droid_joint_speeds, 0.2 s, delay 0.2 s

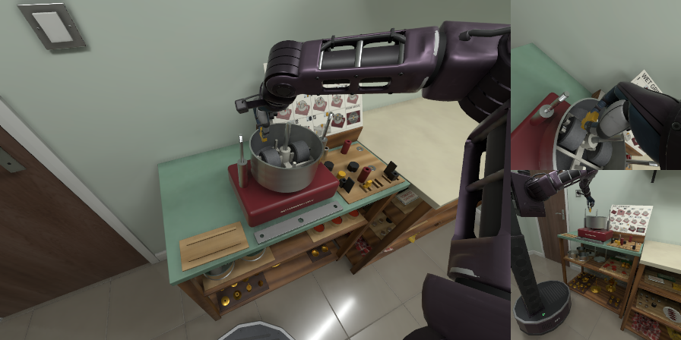R joints 123 36 -114 106 79 -63 63, 539 -87 1104, 2 -7 -100, 99 17 1, 7, tips 13 25 104, 13 51 105, 6 38 53, -9 36 47, -18 35 43. Torso joints 668. Base. Head -8 46. Camera 131 -12 1391, 69 -10 -72, -14 -99 0

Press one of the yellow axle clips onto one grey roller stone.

[-0.12, 0.02, -0.02, 0.02, -0.13, 0.09, 0.04, 1.00, 0.000, 0.000, 0.000, 0.000, 0.000, 0.000, 0.000, 0.000, 0.000, 0.000, 0.000, 0.000, 0.000, 0.000, 0.000, 0.000, 0.000, 0.000, 0.00, 0.00, 0.00]
